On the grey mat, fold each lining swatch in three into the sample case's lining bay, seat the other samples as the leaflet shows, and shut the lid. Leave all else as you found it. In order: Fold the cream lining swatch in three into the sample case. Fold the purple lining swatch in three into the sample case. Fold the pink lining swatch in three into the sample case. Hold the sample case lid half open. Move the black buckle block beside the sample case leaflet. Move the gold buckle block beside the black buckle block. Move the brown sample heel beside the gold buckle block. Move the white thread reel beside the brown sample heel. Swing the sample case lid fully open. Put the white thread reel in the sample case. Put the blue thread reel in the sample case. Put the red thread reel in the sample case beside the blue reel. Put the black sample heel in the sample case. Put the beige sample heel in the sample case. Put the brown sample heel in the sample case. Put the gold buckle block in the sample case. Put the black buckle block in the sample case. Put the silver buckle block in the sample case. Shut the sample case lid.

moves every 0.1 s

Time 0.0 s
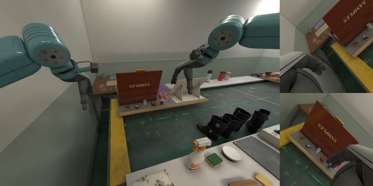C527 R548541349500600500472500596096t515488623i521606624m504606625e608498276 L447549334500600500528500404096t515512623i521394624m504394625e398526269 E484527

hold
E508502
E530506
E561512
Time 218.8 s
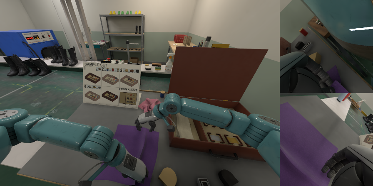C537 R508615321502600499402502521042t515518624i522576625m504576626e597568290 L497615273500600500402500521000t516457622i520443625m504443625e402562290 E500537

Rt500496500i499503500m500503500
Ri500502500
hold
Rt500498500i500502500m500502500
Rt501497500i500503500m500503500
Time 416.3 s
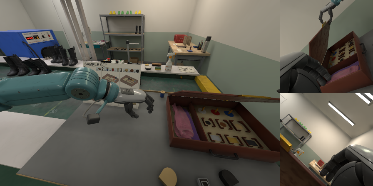C537 R626550311501573568500432573027t515524625i521567625m504567625e628552193 L504570311532594510410533472039t515480624i521426625m504426625e396538288 E500537

R499515486502497500500t499505499e489507483 L513501498502500492500e502505501
R498516487502497500500t499504499e489509485 L513501498503501492500e501508501
R498516488502496500500t499504499 L512502497503501492500
R499517489501496500500 L512505498502501492500
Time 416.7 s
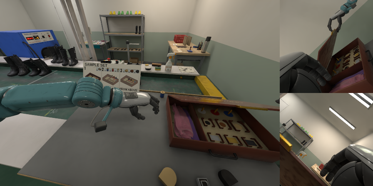C537 R625558306497571571496429571024t515527624i521567625m504567625e623557186 L510571311543589513414545475039t515480624i521426625m504426625e397542289 E500537

R500516489502497500500t500503500 L512504498502501492500
R499516489502497500500 L512505497502500492500
R499516490502497500500 L512506497502500492500
R499517491501497500500 L512507498502501492500
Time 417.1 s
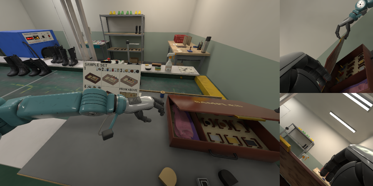C537 R624565302494568573493427568024t515528625i521567625m504567625e618566183 L516573310553583515420555477039t515480624i521426625m504426625e399551290 E500537

R499516492501497500500 L512507499502501493500
R500515492502497500500 L511508498502500493500
R500515493502497501500 L511508498502500493500
R499515494e490513498 L510508498502501493500
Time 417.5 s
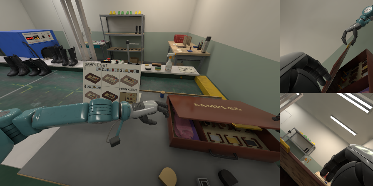C537 R624572298490566574491425566024t515528625i521567625m504567625e612576183 L521576309562577517426564479039t515480624i521426625m504426625e402562289 E500537

R500514495501498500500e492508497 L510508498502501494500
R500513495501498500500t501501499e493505497 L509508497502500495500
R500512495501498500500e495501496 L508507498502500495500
R499511496501498500500e498498497 L507507498501500495500
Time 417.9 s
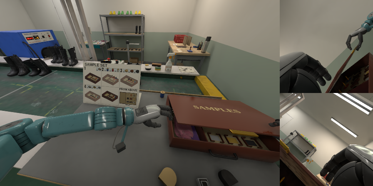C537 R624577296488565575489424564024t515527624i521567625m504567625e608579181 L525579308568571519431570482039t515480624i521426625m504426625e405571287 E500537

R500510497501498500500e499496495 L507507498501500495500
R500507498e500496497 L505504499
R500503499e501496498 L502502500
hold
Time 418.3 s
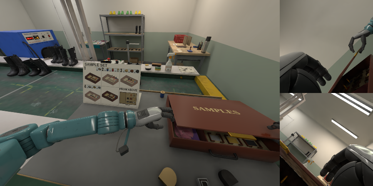C537 R624580296487564576488423563024t516527624i521567625m504567625e608578180 L527581308570569519434573482039t515480624i521426625m504426625e407576286 E500537

hold
Rt499502500
L501500500
L502500500
L503501500
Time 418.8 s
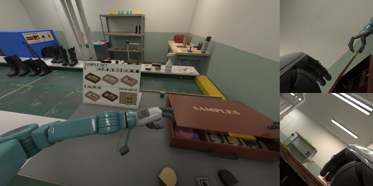C537 R624580296487564576488423563025t515527624i521567625m504567625e608577180 L528581308570569519434573482039t515480624i521426625m504426625e407576286 E500537

L504501501
L505501501
L505501501
L506501501
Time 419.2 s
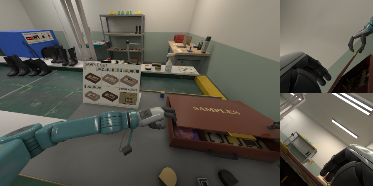C537 R624580296487564576488423563025t515527624i521567625m504567625e608577180 L530581308570569519434573482039t515480624i521426625m504426625e409577287 E500537

L506501501
L505501501
L505501500
L506500500
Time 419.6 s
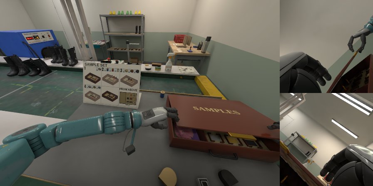C537 R624580296487564576488423563025t515527624i521567625m504567625e608577180 L532582309570569519434573482039t515480624i521426625m504426625e411578287 E500537

L506500501
L506500501
L505500501
L505500500
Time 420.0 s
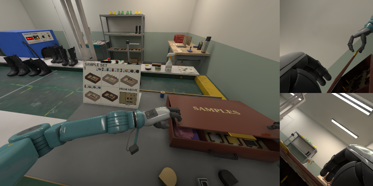C537 R624580296487564576488423563025t515527624i521567625m504567625e608577180 L535582309570569519434573482039t515480624i521426625m504426625e414579288 E500537

L506500500
L506500501
L506500501
Rt499503500 L505500501
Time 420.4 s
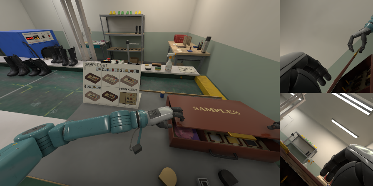C537 R624580296487564576488423563025t515527624i521567625m504567625e608577180 L537582309570569519434573482039t515480624i521426625m504426625e417579289 E500537

L505500501
L506500500
L506500500
Rt499503499 L505500501
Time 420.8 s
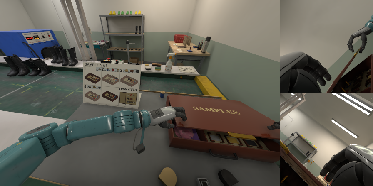C537 R624580296487564576488423563024t515527625i521567625m504567625e608577180 L540582310570569519434573482039t515480624i521426625m504426625e419580290 E500537

L505500501
L506500501
L506500500
L506500500
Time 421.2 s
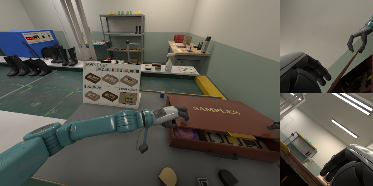C537 R624580296487564576489423563024t515527624i521567625m504567625e608577180 L542582310570569519434573482039t515480624i521426625m504426625e422580290 E500537

L506500501
L506500501
L505500501
L505500501
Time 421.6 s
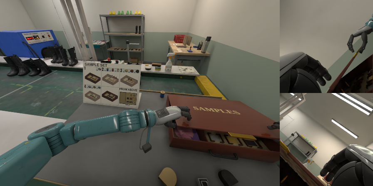C537 R624580296487564576488423563024t515527624i521567625m504567625e608577180 L545582310570569519434573482039t515480624i521426625m504426625e424581291 E500537

Rt500502499 L506500501
L506500500
L505500500
L505500501
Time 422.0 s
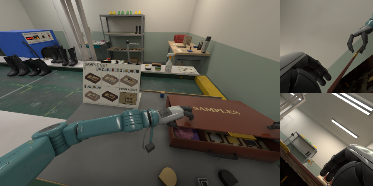C537 R624580296487564576488423563024t515527624i521567625m504567625e608577180 L547582310570569519434573482040t515481624i521426625m504426625e427581291 E500537

L506500501
L504499500t500499500
Rt500501500 L502498500t500499500i500501500m500501500
Lt501496500i500502500
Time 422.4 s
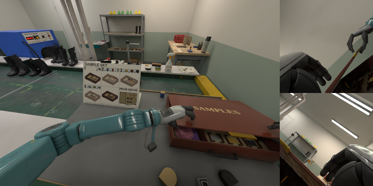C537 R624579296487564576488423563023t515528624i521567625m504567625e608577180 L549581311570569519434573482041t515482624i521426625m504426625e428581291 E500537

Rt500500501 L501497500t501491499i500505499m500502499
Rt500499501 Lt501486498i499507499m501503499
L501497499t501485497i499507498m501504499
Rt500499500 L501497499t500502501i500497501m500499501
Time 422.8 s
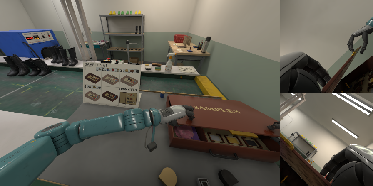C537 R624579296487564575488423563024t515528625i521567625m504567625e608577180 L549581311570569519434573482026t515472623i520433624m505430624e428581291 E500537

Lm500498501
Lt500508502i501494502
L500500500500500500500t501504501i500498500
L500500500
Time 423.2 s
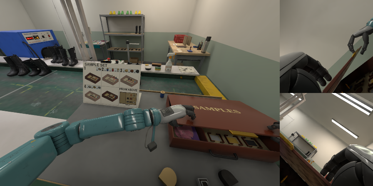C537 R624579296487564575488423563024t515527624i521567625m504567625e608577180 L549580311571568519434573482039t515482625i521427626m504427625e428581292 E500537

Rt500499500i500501500m500501500 Lt501500500
R500501500499500500500t500498500i500502500m500502500 Lt501498500
R500501500497500500500t500499500i500501500m500501500 Lt500497499
R500501499494500499500t500495500i500504500m500504500
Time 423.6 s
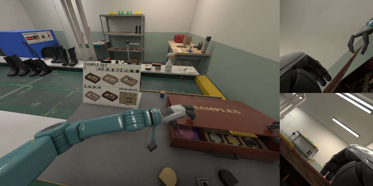C537 R624580296487567573488426566027t515526624i521568625m504568625e609576180 L549580311571568519434573482039t515481625i521427625m504427625e428581291 E500537

R499502499493500499500t500499500i500501500m500501500 Lt500497499
R499501499492500499500t500494500i500506500m500506500 Lt500497500
R499500499491500499500t501500500i500501500m500501500 Lt500497500
R500499498490501499500t500495500i500505500m500505500
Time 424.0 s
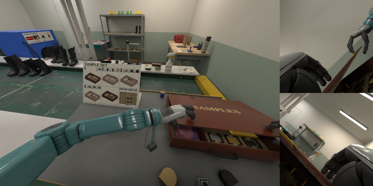C537 R623581295488576564487435575035t515522624i521572626m504572625e614565178 L549580311571568519434573482037t515480624i521427625m504427625e428581291 E500537

R500499497489502498500t500499500i499500500m501500500 Lt500497500
R499498498488502498500t500495500i500504500m500504500
R499498498488501498500t500499500i500500499m500500499
R499498497488501498500t500496500i500504500m500504500
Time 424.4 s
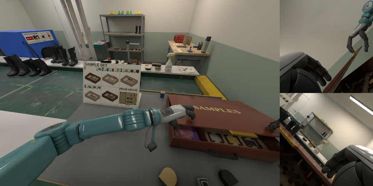C537 R623580293492586550487450585041t515519624i521575625m504575625e619548179 L549580311571568519434573482037t515479624i521427625m504427625e428581291 E500537

R500497497489501499500t500499500i500501500m500501500 Lt500497500
R500497497490501499500t500496500i500504500m500504500
R500497497491501498500t500499500i500501500m500501500
R500497497491501498500t500497500i500503500m500503500
